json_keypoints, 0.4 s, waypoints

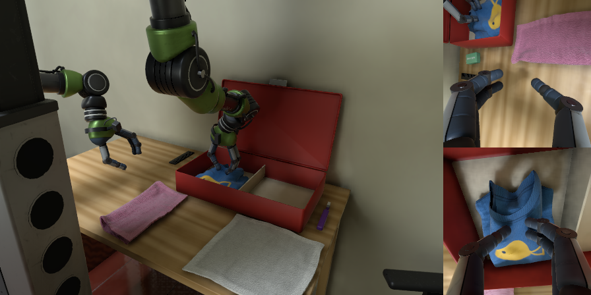R 464 -220 59, -1 -2 -100, -17 -98 2, 22, tips 0 -19 144, 12 21 145, -12 21 145. L 291 26 127, 34 -44 -83, -88 15 -44, 47, tips 0 32 146, 12 -31 147, -12 -31 147. Base. Camera -422 -531 527, 87 31 -39, 35 -94 2
{"right": {"points": [464.9, -217.5, 178.8, 467.9, -199.1, 58.4, 460.7, -240.7, 59.2], "thumb": [0.0, -18.5, 143.6], "index": [11.5, 20.8, 145.3], "middle": [-11.5, 20.7, 145.3]}, "left": {"points": [249.7, 78.4, 226.8, 261.2, 30.8, 112.3, 320.0, 20.5, 141.8], "thumb": [0.0, 32.5, 145.7], "index": [11.5, -31.3, 146.6], "middle": [-11.5, -31.1, 146.7]}, "base": [0.0, 0.0, 0.000]}

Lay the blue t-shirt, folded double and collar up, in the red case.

{"right": {"points": [465.0, -217.7, 163.2, 468.7, -195.3, 42.7, 460.1, -244.8, 43.7], "thumb": [0.0, -24.2, 144.8], "index": [11.5, 23.2, 146.3], "middle": [-11.5, 23.1, 146.3]}, "left": {"points": [249.7, 78.6, 226.8, 261.2, 30.9, 112.3, 319.9, 20.7, 141.8], "thumb": [0.0, 32.1, 145.7], "index": [11.5, -30.9, 146.6], "middle": [-11.5, -30.9, 146.6]}, "base": [0.0, -0.1, 0.000]}
